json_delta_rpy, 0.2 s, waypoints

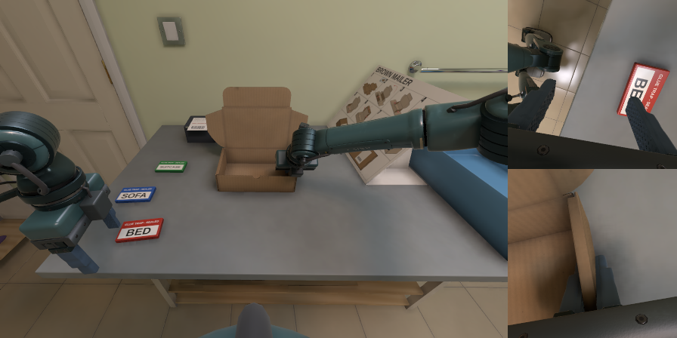R 624 -118 21, 60 -1 -80, -1 -100 1, 9. L 318 278 89, -1 0 -100, 99 13 -1, 80. Base. Head 0 38. Camera 116 0 416, 79 0 -61, 0 -100 0

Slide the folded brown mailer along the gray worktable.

{"right": {"position": {"x": 0.1, "y": 0.0, "z": -1.9}, "rotation": {"roll": 0.0, "pitch": 0.5, "yaw": 0.5}, "grip": 0.36}, "left": {"position": {"x": 0.0, "y": -0.3, "z": -0.8}, "rotation": {"roll": 0.0, "pitch": -0.1, "yaw": 0.0}}}
